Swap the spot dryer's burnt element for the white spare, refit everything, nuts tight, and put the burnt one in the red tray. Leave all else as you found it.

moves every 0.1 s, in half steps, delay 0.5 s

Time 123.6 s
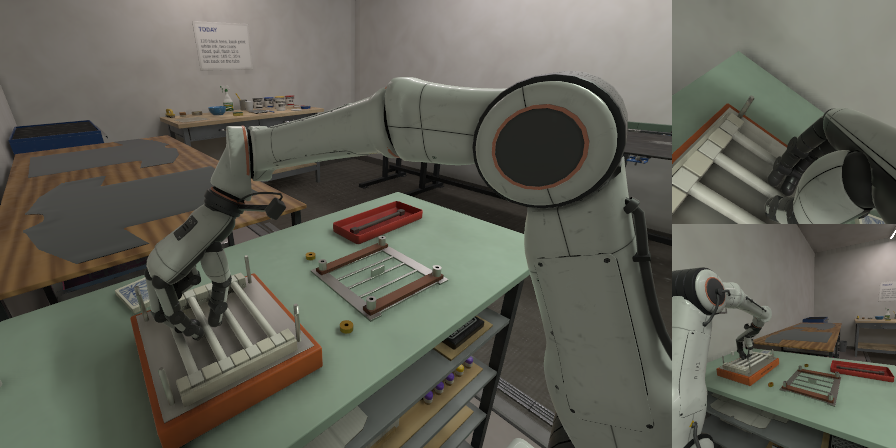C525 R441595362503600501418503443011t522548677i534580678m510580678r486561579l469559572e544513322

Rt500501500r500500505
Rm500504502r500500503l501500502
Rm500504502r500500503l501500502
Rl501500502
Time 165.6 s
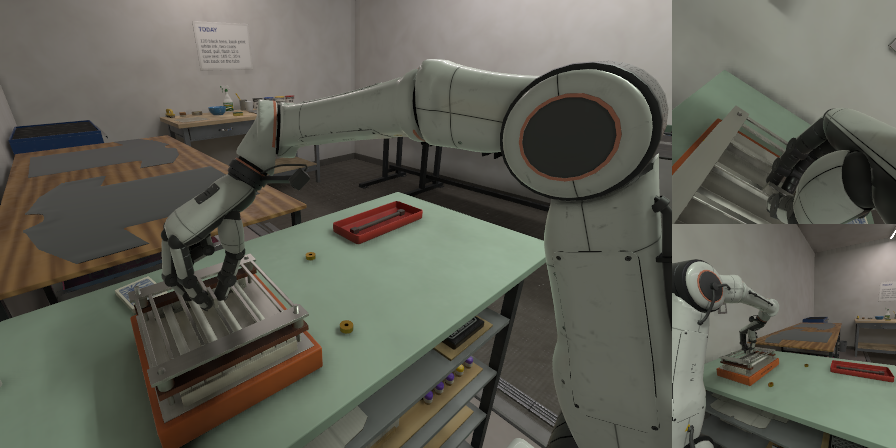C525 R445583365495600494415492447007t521551676i535579678m509580677r486561579l469559573e550511321

R547458508501508497500r500500503l501498504
R574480514503512497500r500500503
R592504517503516497500r500500503l500500502
R601518517502518495500r500500503l500501502
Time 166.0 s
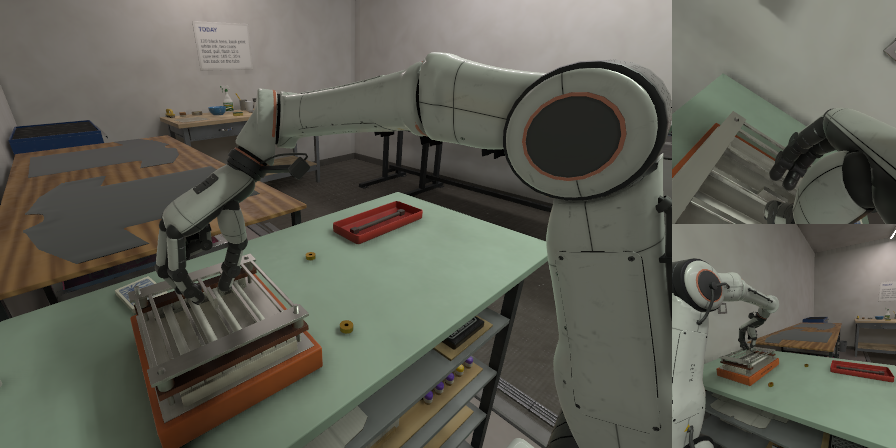C525 R446576365494600494415492447032t521539677i534593678m509593678r486558587l469557579e550511321

R604520518502518495500r500500503
R600522520504518494500r500499502
R600524520503516492500
R596530520502516490500
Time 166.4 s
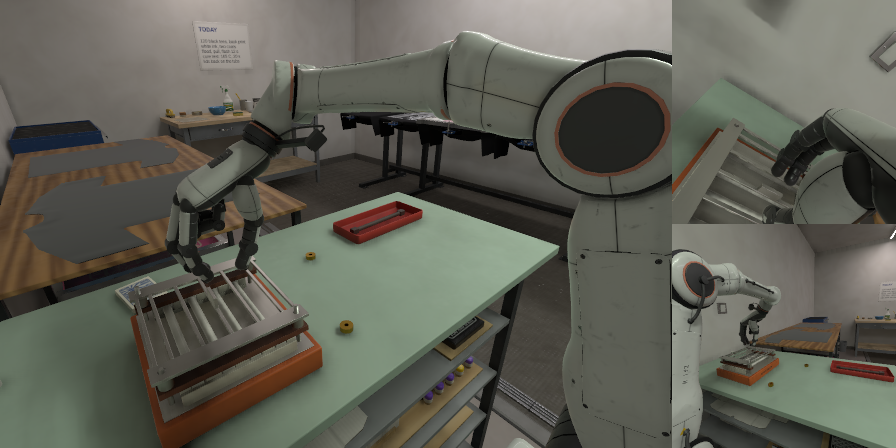C525 R457570368495600496412494453036t521538676i534595678m509595678r486558590l470555583e559508314

R589538518501516493500
R572550515501512493500
R559562511501510493500
R543570508502506495500
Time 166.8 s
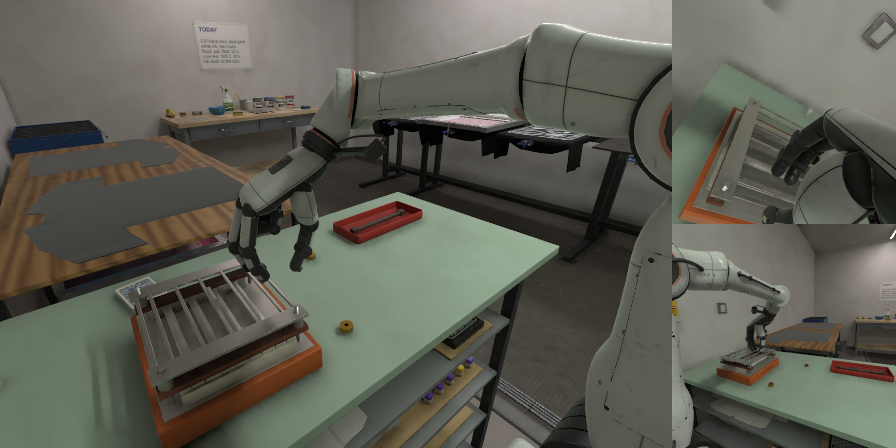C525 R479575372497600498406497466036t521538676i534595678m509595678r486557593l469555585e569507303

R526572504501504497500
R514566503501502497500
R507552501
R504530500
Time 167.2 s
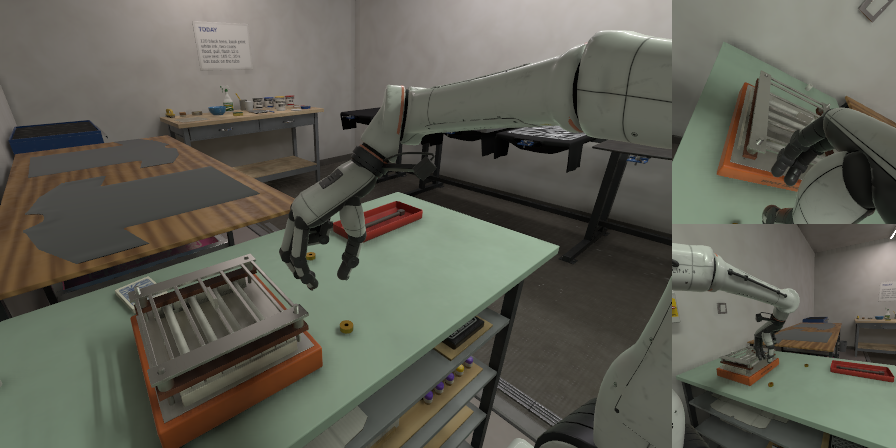C525 R496584376500600499403500477036t521538676i534595678m509595678r486557594l469556585e572507297

R502510499
hold
hold
R500518500
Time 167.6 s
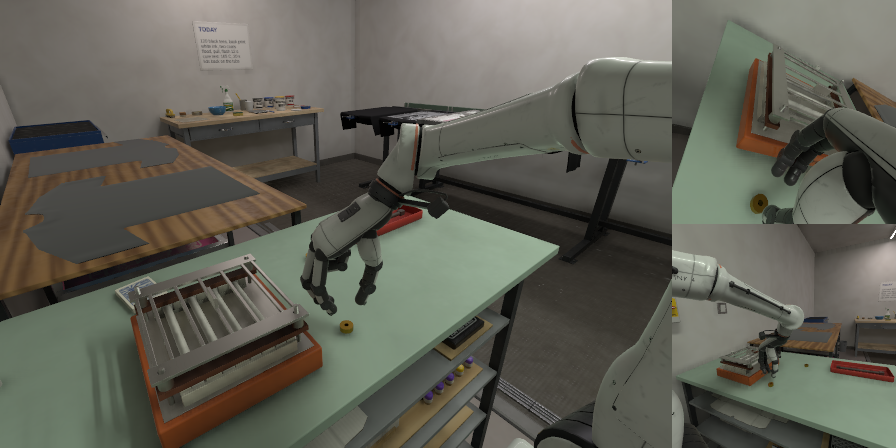C525 R501599377502600500402502479036t521538676i534595678m509595678r486557594l469556585e571507299

R500536500
R500542500
R500534500
R502520499
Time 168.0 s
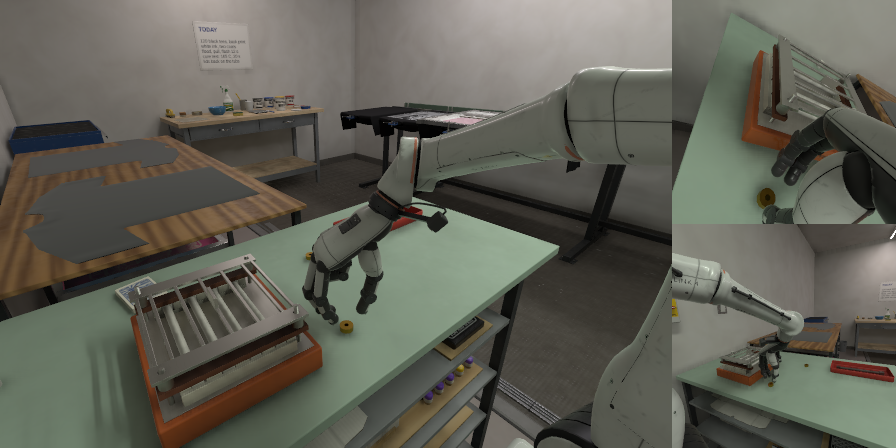C525 R502601377502600500402502479036t521538676i534595678m509595678r486557594l469556585e571507299

hold
hold
Rt500503500i500496500m500495500
hold
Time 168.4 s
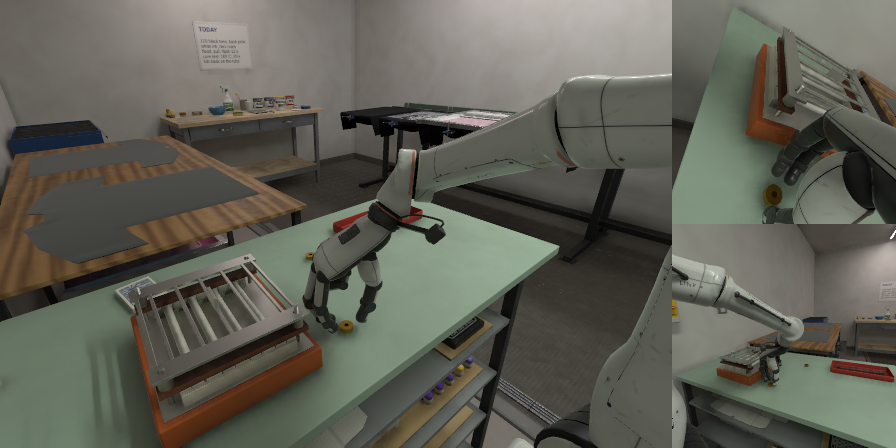C525 R501609377502600500402502479036t521538676i534595678m509595678r486557594l469556585e570507302

Rt500503500m500495500
Rt500503500i500495500m500495500
Rm500495500
Rt500503501i500495500m500495500
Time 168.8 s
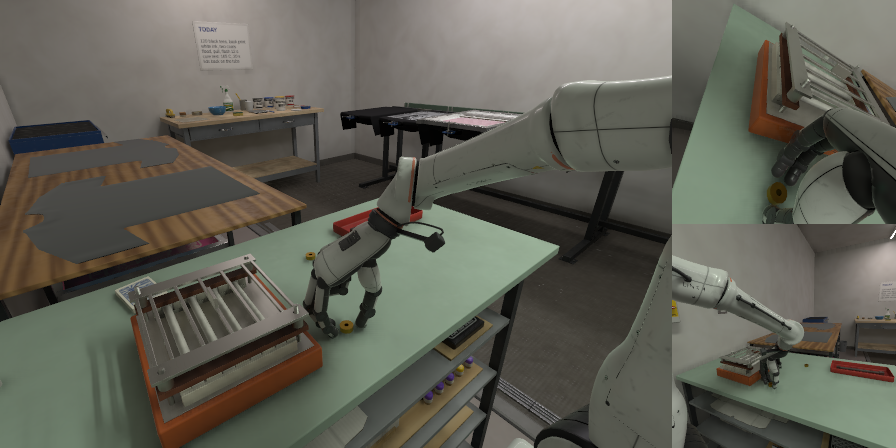C525 R501610377502600500402502479036t521538676i533594678m509595678r486557594l469556585e570507302

Rt500503501i500494500m500495500
Rt500504500i500494500m500495500
Rt500500499i500494500m500499500
Ri500493499
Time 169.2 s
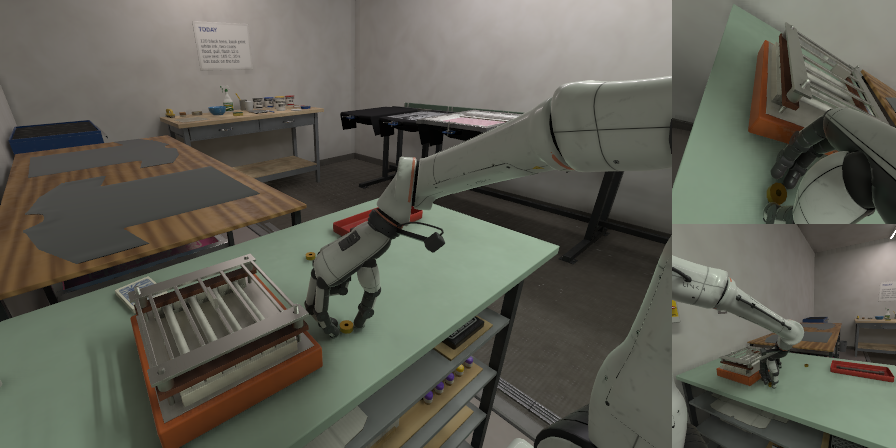C525 R501610377501600500402501480028t522541676i534592678m509589678r486557594l469556585e570507302

Ri500492499
Rt500502500i499497499m500498499
Rt501509499i499497499m499496499r500500498l501500498
Rt501514497i498496498m499494498r500500496l501501496
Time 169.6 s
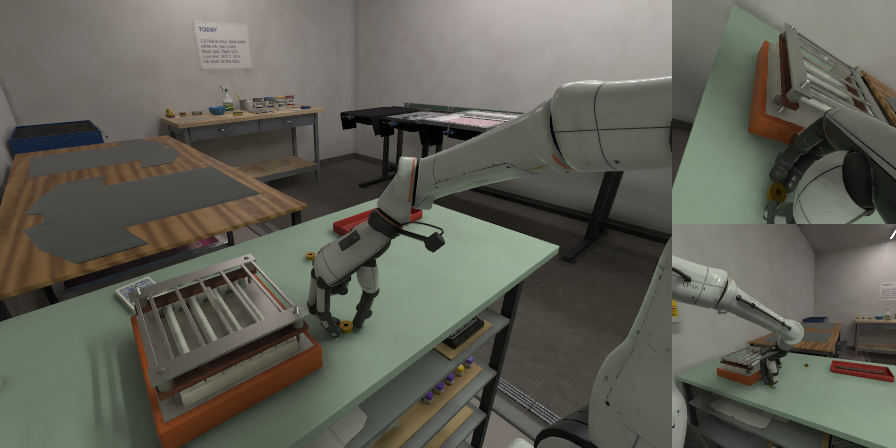C525 R501610377501600500402501480021t522544677i534587679m509583678r486557594l469556585e570507302

R503498501t501514497i499494498m499495498r500500496
R503488501t501513497i499492498m500494498r500500496l501501496
R502478499r500500496l501501496
R502472499r500500496
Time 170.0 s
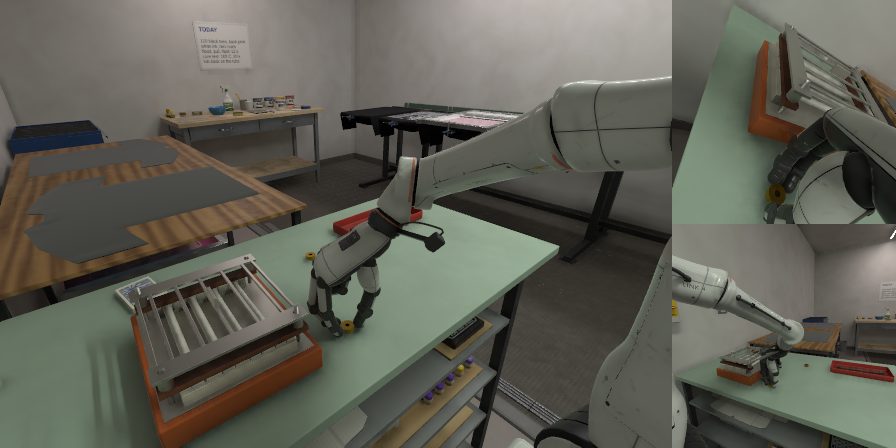C525 R501610377501600500402501480020t521542677i534583679m509583678r486557594l470556585e570507302

R500478500r500501496l500501497
R500488500r500501496l500501497
hold
Rr499501496l500501497
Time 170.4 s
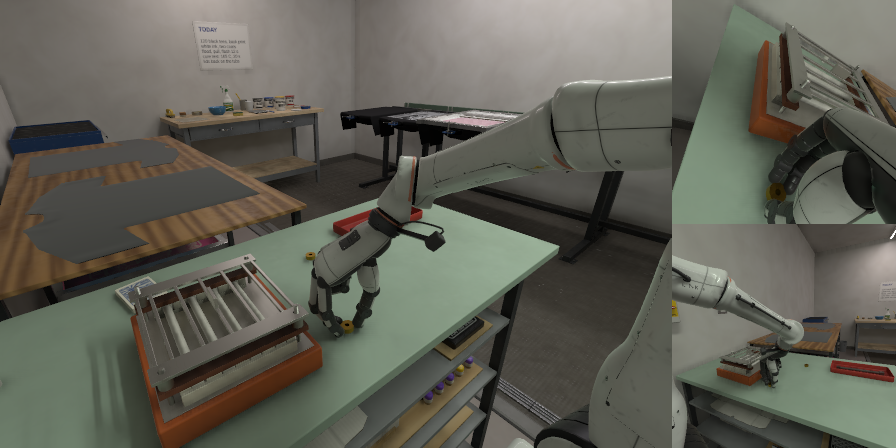C525 R502609377502600500402502479017t522545676i534584678m509581678r486557589l470557581e570507301

hold
hold
Rr500502499l500501498
R500500500
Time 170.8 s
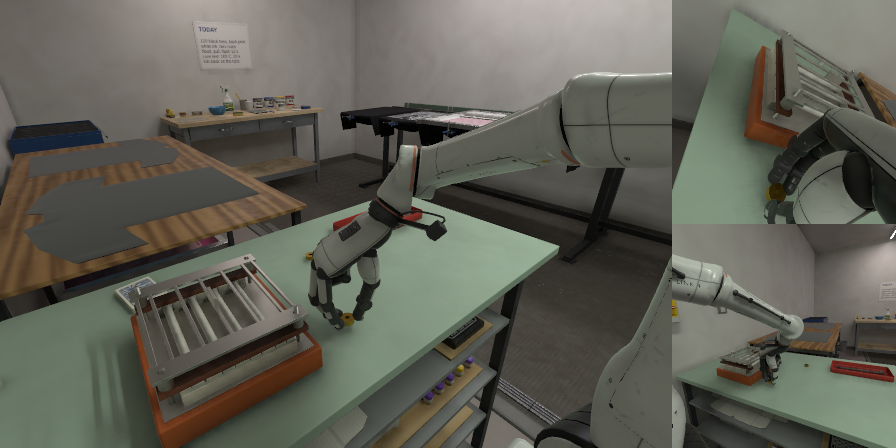C525 R501605377502600500402502479016t522545677i535583679m509581678r486558584l470558576e571507300

hold
Rr499502499
hold
hold
R500478500
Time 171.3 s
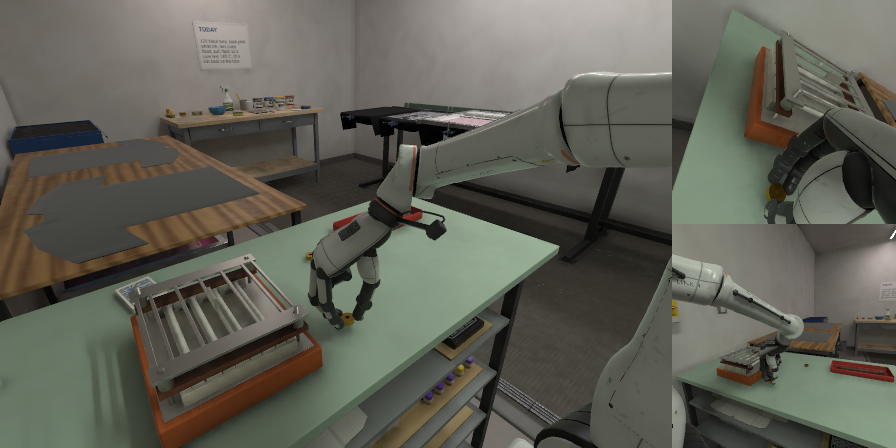C525 R501605377502600500402502479016t522544677i535583679m509581678r486560580l469560572e571507300

R498452496500502500500
R489424490500504500500
R480414480500506500500
R467412469500512500500
R454416459500516500500
R446428451500520500500
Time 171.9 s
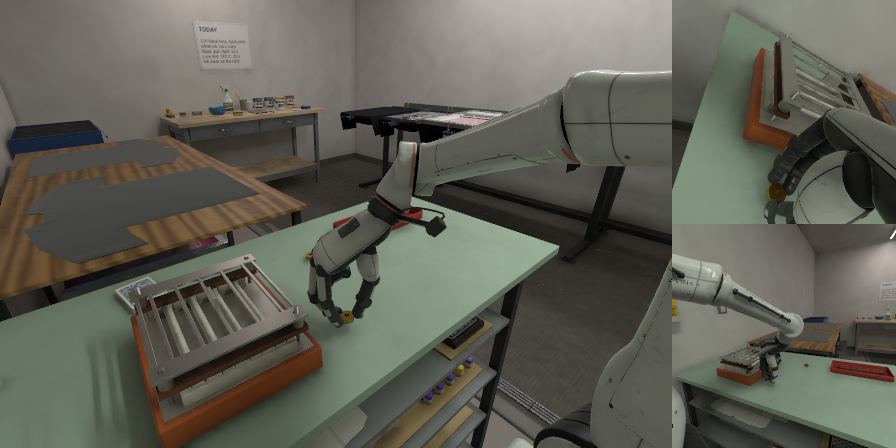C525 R501600377502600500402502480016t522544677i535583679m509581678r485561579l469560572e572507298

R440438447498522501500
R443464448498520501500
R450490456501518502500
R468516472501512502500
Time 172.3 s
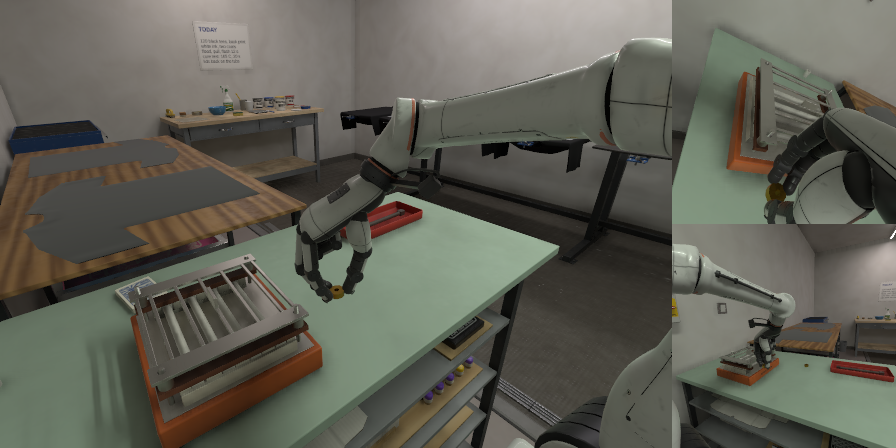C525 R496584372502600500401502487016t522544677i535583679m509581678r485561579l469560572e575507292

R489532490499504503500
R500526500
hold
hold
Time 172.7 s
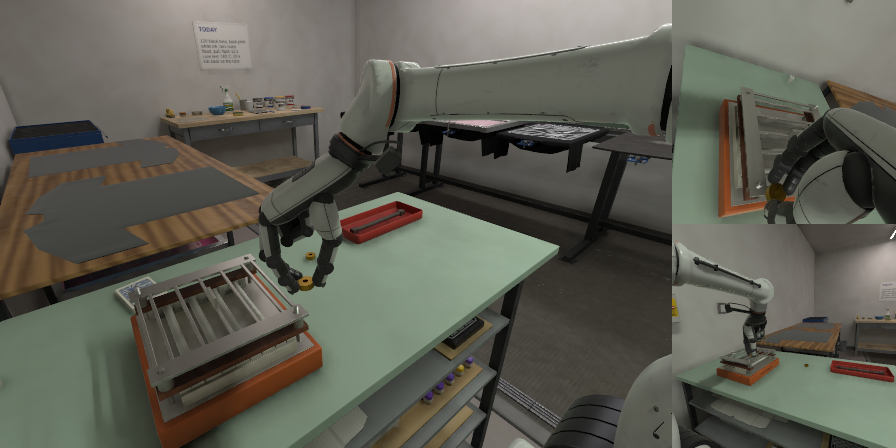C525 R482573360504600500400504504016t522544677i535583679m509581678r485561579l469560572e583509288

hold
R500504500
R501508502
R503508501
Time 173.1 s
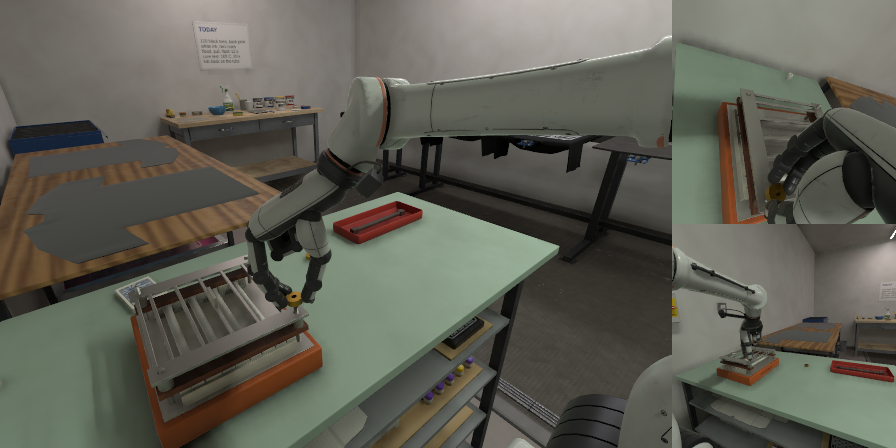C525 R480578358503600499400503506016t522544677i535583679m509581678r485561579l469560572e584509288

R502508499
hold
hold
hold
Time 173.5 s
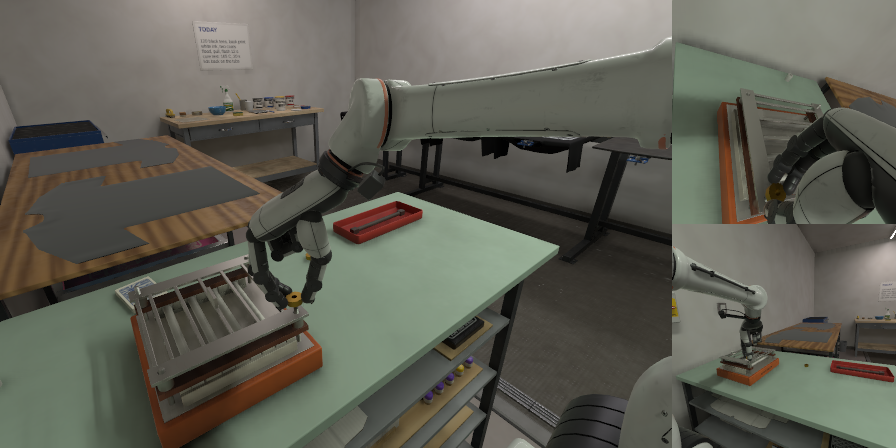C525 R480579358503600499400503505016t522544677i535583679m509581678r485561579l469560572e584509288

R503504501
R503510501
hold
hold
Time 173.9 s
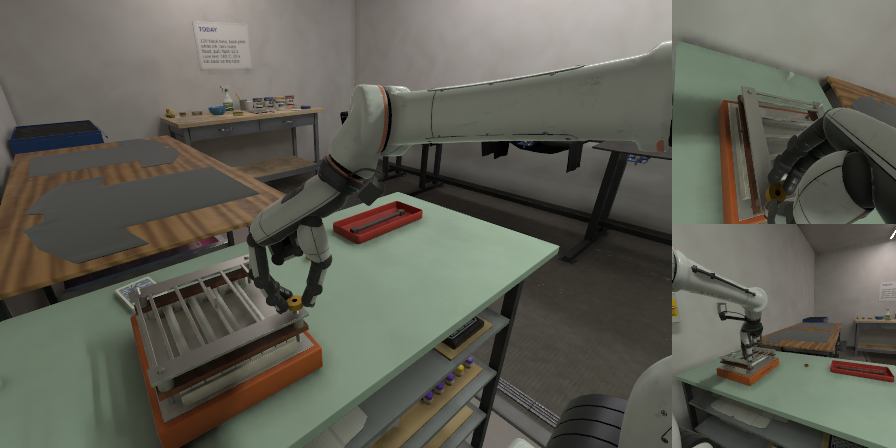C525 R480580358503600499400503505016t522544677i535583679m509581678r485561579l469560572e584509288

Rt501510497i498495498m500496498
Rt500503499i499498499m500499499
Rt500499500i500501500m500501500
Rt500499500
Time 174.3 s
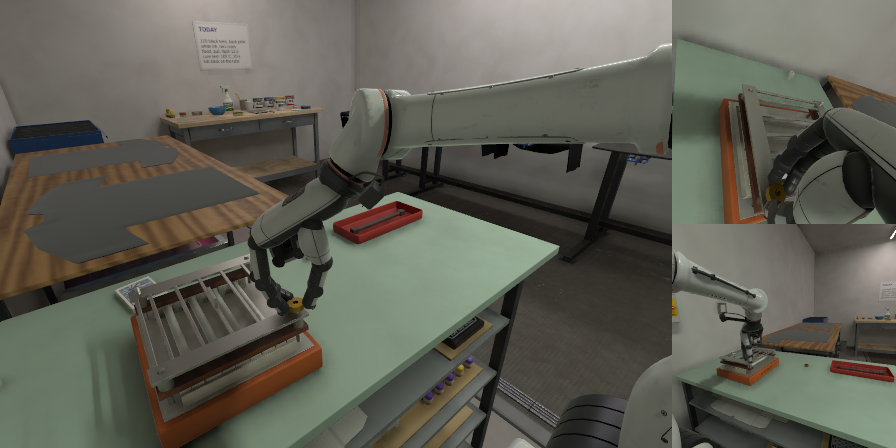C525 R481581358502600499400503505017t521544677i534583678m509580677r485561579l469560572e584509288

Rt500498500i500502500m500502500
Rt500498500i500503500m500503500
R500500500t500495500i500507500m500508500r500499502l500499502
Rt500493500i500511500m500513500l501496504
Rt500496500i499508500r500497508l500498506
Rt500500499r500498505l501498508
Rt500502500m500501501r501496506l501499507
Rr501497505l501499505
Rl501499503
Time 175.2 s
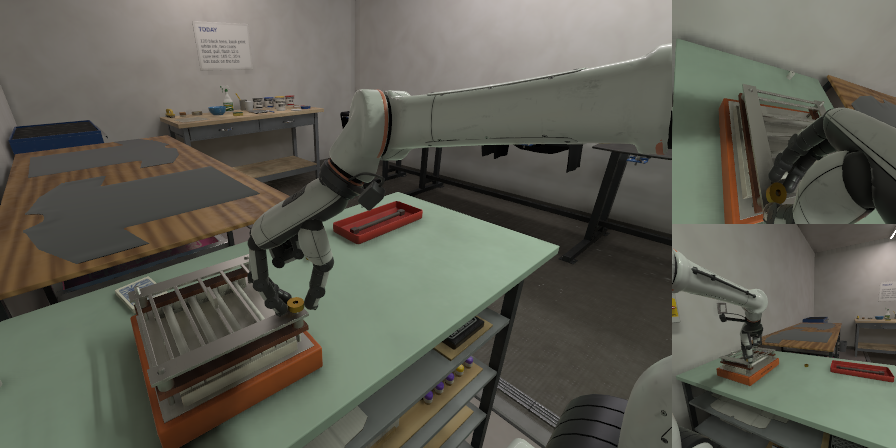C525 R480581358503600499400503505028t521539677i534589678m509587677r485560580l468559573e583509288

Rr500500503l501500502
hold
Rr499501502
Rl500500501
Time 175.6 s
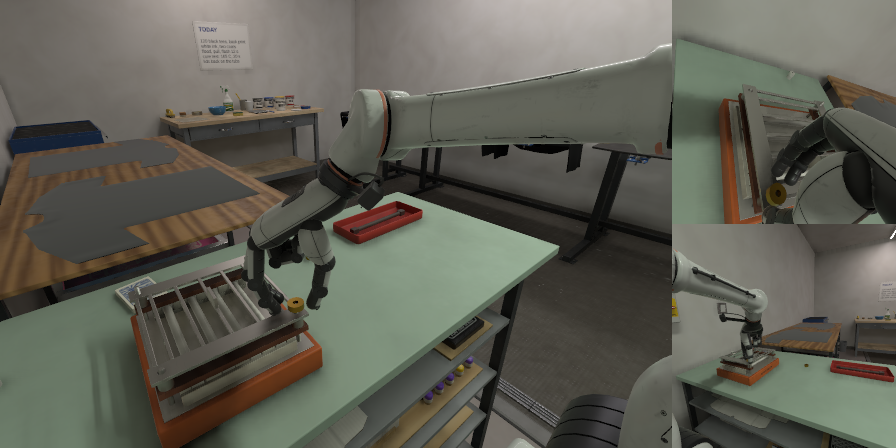C525 R480581358503600499400503505037t521537676i533595678m509596678r486557587l469556581e583509288

Rr500501502
R504500498
R506502498r500501501
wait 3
R530498498
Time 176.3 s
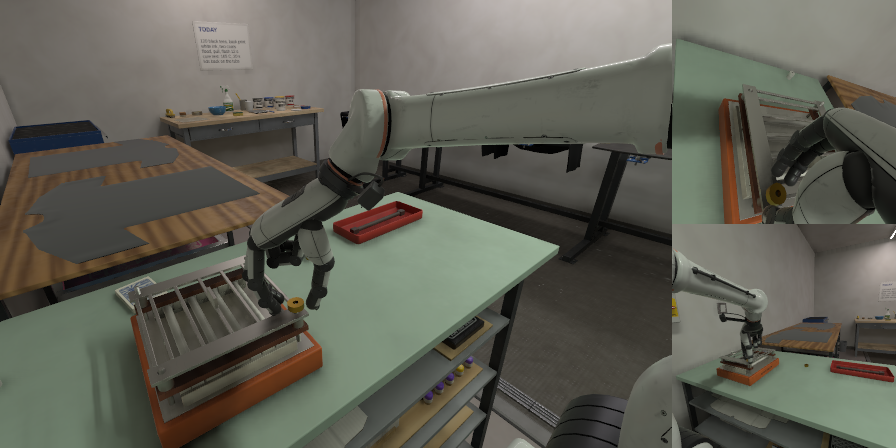C525 R480581358503600499400503505037t521537677i533595678m509595678r486556593l470556585e584509288

R549498503
R516496537
R468500562i499493498m500494498
R440502524i498490498
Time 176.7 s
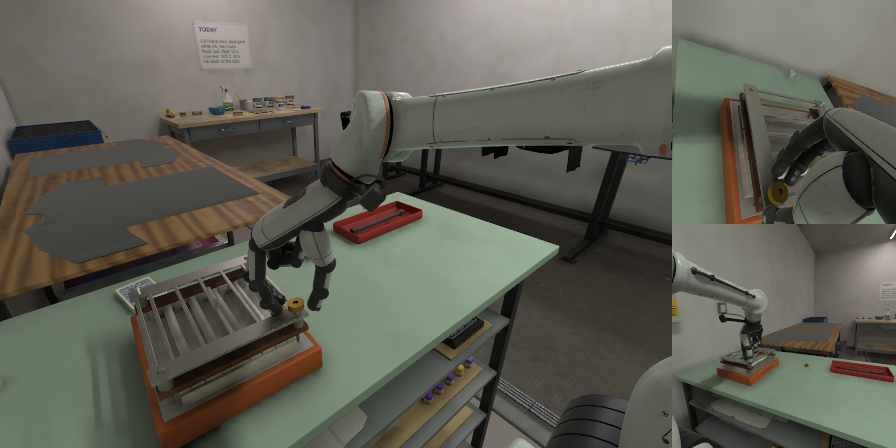C525 R481582358503600499400503505037t521537677i533595678m509595678r486557594l470556585e584509287

R441502454
R485498415i500499500
R535496415i500501500
R561496474t510510499
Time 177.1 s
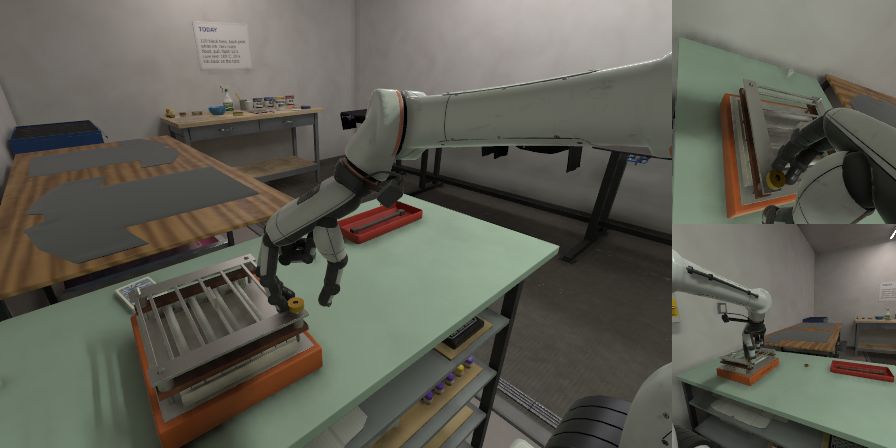C525 R483581364502600499400502505038t521538677i534597679m509595678r486557594l470556585e580508289

R559498546t502503499
R515500585t500501500
R470504587
R444504531m499494498
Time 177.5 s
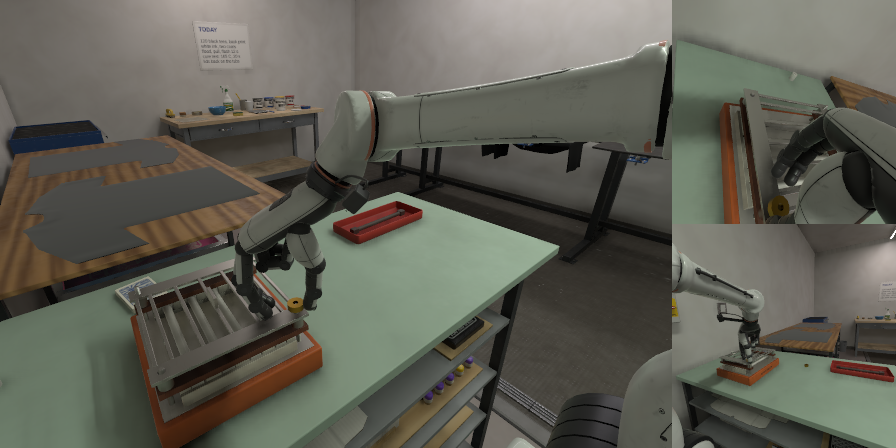C525 R478582354504600499400504505040t518533677i533594678m509595678r486557594l470556585e583508290

R440502456m500499500
R485498415
R534498413m500501500
R562498471t511510499
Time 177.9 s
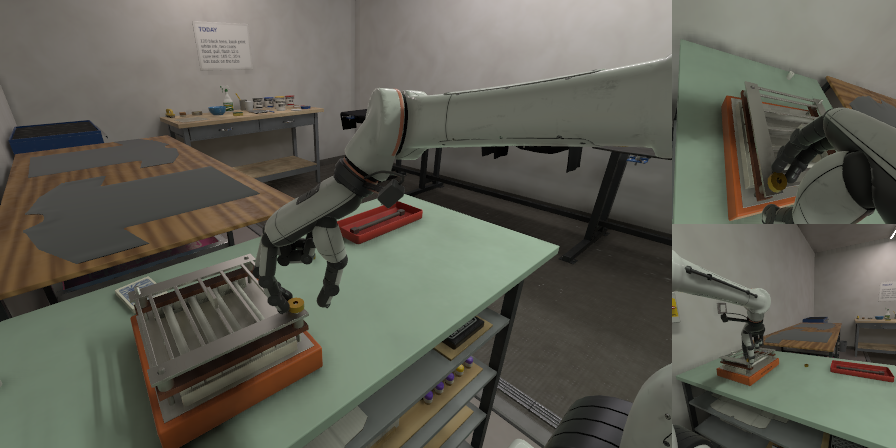C525 R482581364502600499400502505037t522538677i534597678m509596678r486557594l470556585e580508289

R561498545t503503499
R515500585t500501500
R470502587t499499500m499489498
R443502529m500493498
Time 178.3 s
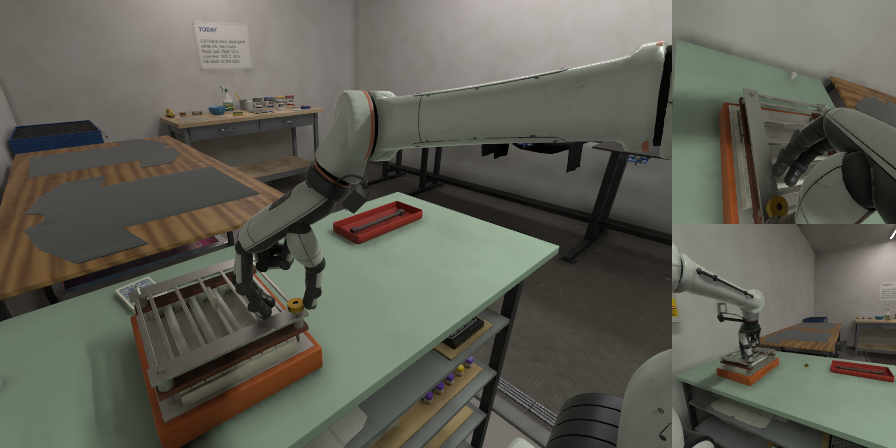C525 R478582354504600499400504505041t517533677i533595678m509595678r486557594l470556585e583508290

R440500456m500499500
R485498415
R533498414
R561498474t510511499
